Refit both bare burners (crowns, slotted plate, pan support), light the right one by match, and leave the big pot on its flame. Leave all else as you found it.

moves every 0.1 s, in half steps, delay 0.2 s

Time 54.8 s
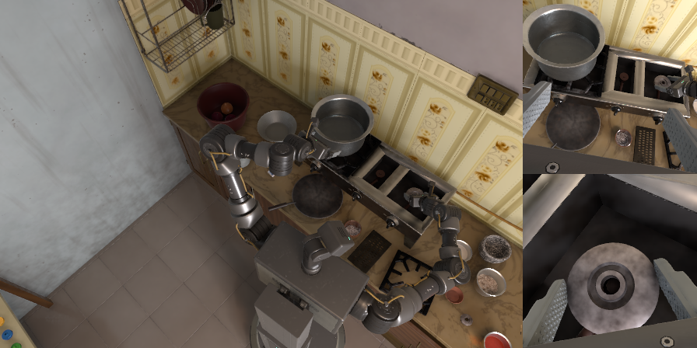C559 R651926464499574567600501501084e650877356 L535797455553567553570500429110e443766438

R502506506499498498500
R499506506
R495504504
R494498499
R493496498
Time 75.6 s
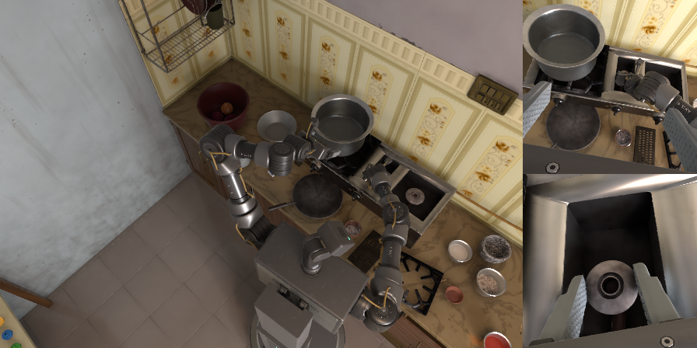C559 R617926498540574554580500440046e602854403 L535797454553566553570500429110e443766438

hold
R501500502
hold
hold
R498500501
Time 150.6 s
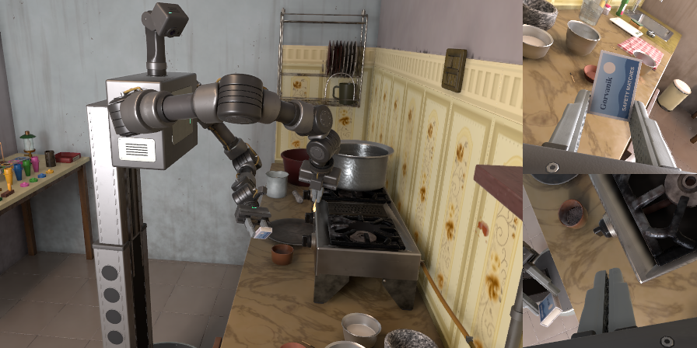C517 R547618561506586550594512468002e488537499 L502655568528532410409478464039e487628695

R548518483524510482500 L502562514536488512500
R546518481522510484500 L500562512536486512500
R546518483522510484500 L500562514536486512500
R548516483524512482500 L500560514536488510500
R548516485524512482500 L500560516536488510500
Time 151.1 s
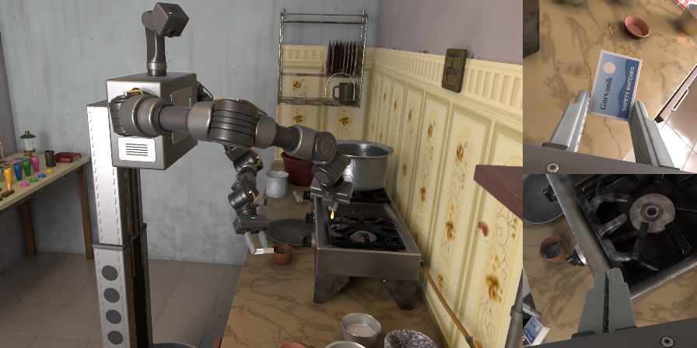C517 R559623557522573565592506462002e485550492 L503671572533561428416484448039e489627688

R546516483522510484500 L498560516536488512500
R542514483520510486500 L498560516536486512500
R534512488516508488500 L500564516536486512500
R524508492512506490500 L500568512534488510500
R512502496 L504570504524492508500
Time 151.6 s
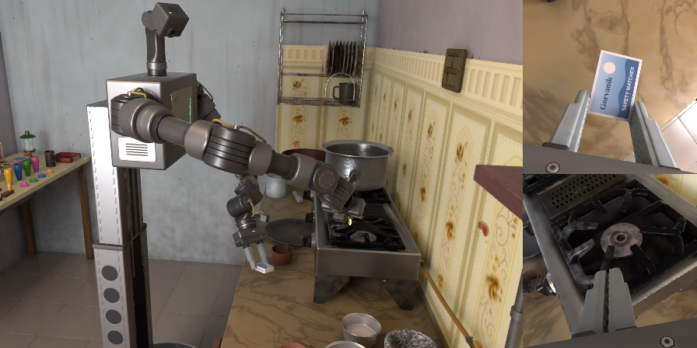C517 R570627552537556574589501454002e483564490 L503687576533583455424495435039e486630675

R504500498 L508566496512496504500
L508552496
R500500504500500500500 L504536498
L500518500
hold
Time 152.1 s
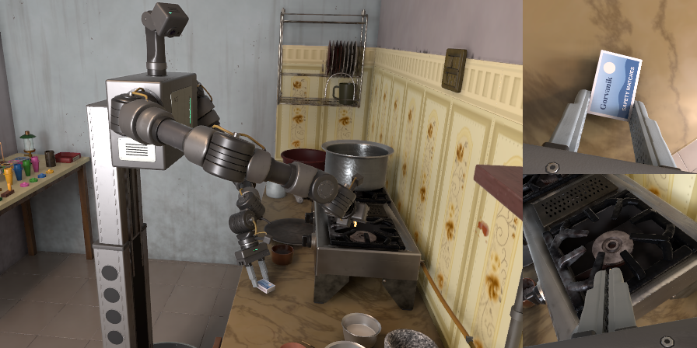C517 R572627552540553575588500453002e483566491 L504702575531589466427500432039e484630667

hold
hold
L500500500
hold
hold
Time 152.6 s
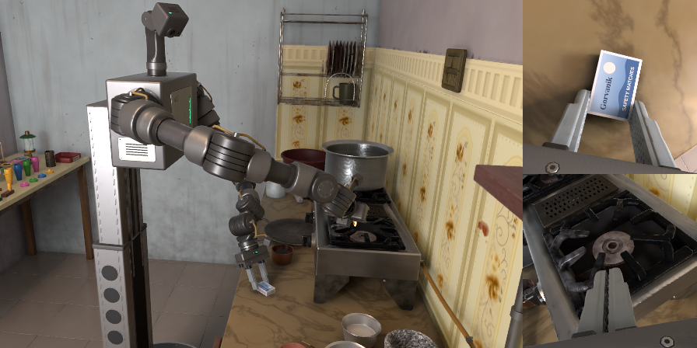C517 R572627552540553575588500453002e483566491 L504702575532589466426500432039e484630667

R500500502
hold
hold
hold
L500500500500500500513
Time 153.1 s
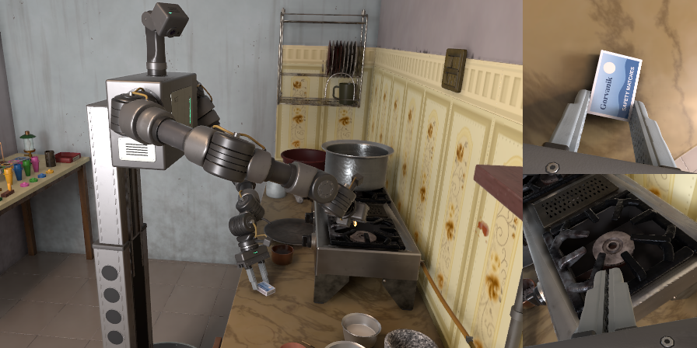C517 R572627552540553575588500453002e483566491 L504702575532589466426500432039e484630667

hold
hold
hold
L500492500
L500478500
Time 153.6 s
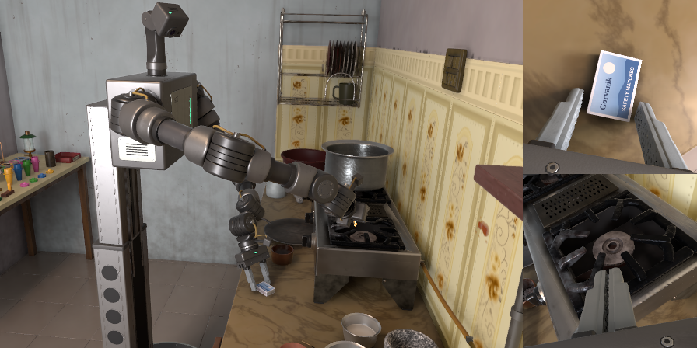C517 R572627552540553575588500453002e483566491 L504702575532589466426500432052e484630666

L500462502
L500446500
L500444500
L500454500
L500472500
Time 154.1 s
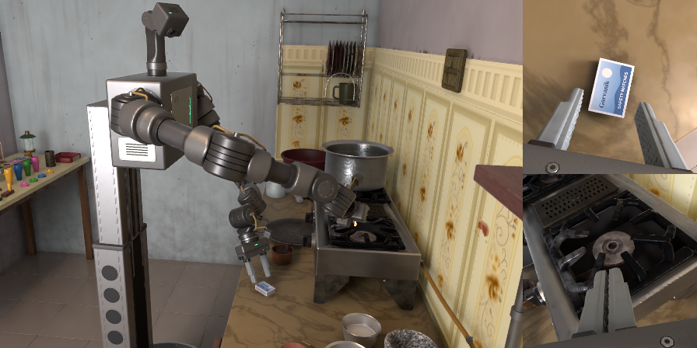C517 R572627552540553575588500453002e483566491 L504692575532589466426500432052e485630668

hold
hold
hold
R504506510 L508492506498494494476
R510512522 L520482512494488488500
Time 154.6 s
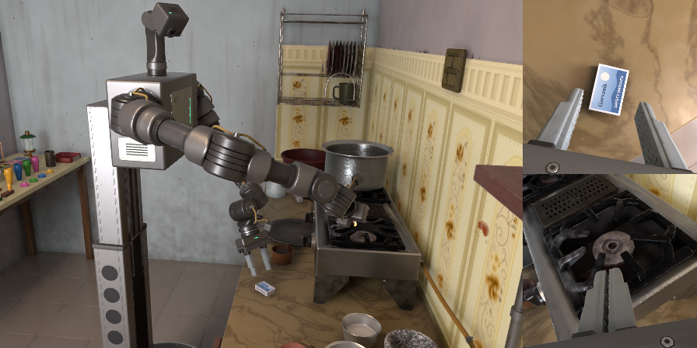C517 R572627552540553575588500453002e483566491 L504689575532589466426500432052e484630667

R518522538 L534472518488480482500
R525530548 L542468521486476476500
R525536550 L544464523484476474500
R523540544 L544464523484476474500
R518538532500500498500 L542464523486474476500
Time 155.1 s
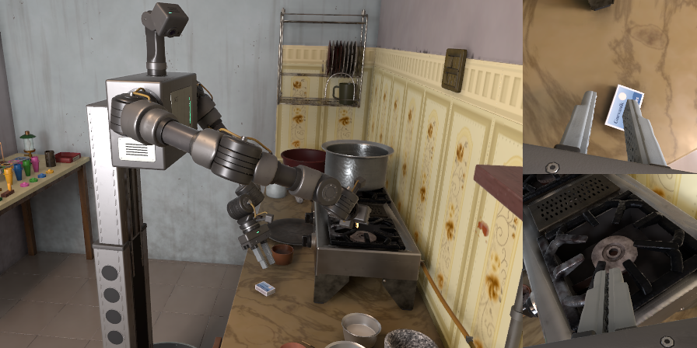C517 R576634561539553575588500453002e488571499 L513682579551578465439504421028e493624674

R512534524 L540462521486474476500
R508528516 L542462523486474476500
R504522512 L544462525484474474500
R502512506 L546464527484474474500
L548466523486476476500
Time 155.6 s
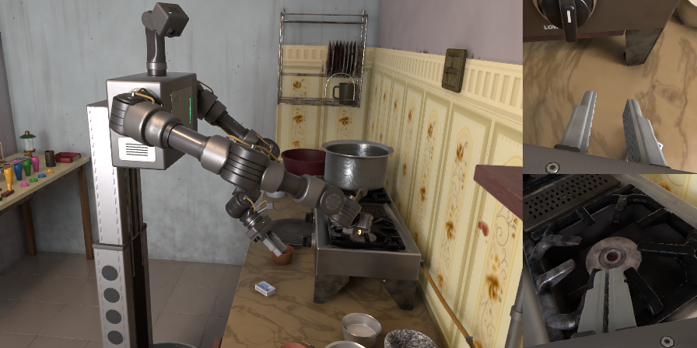C517 R579642568540553575589500453002e491577508 L524672586574560470460503408028e507607669

R500500500 L552474515490482482500
L554482507496488490500
L548492503498494496500
L538498502
L522500500
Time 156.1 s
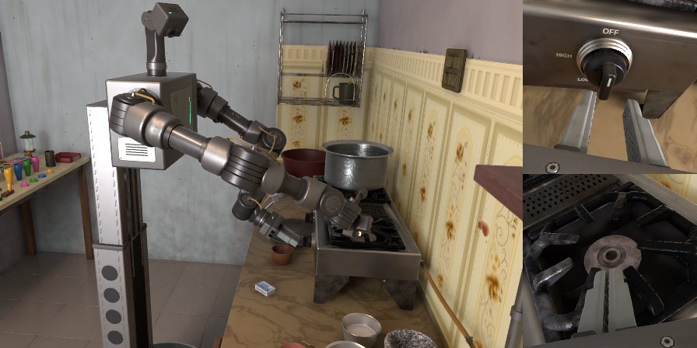C517 R580642568540553575588500453002e492578508 L537667589585547477473500404028e511599664

hold
hold
hold
hold
L500500500500500500497
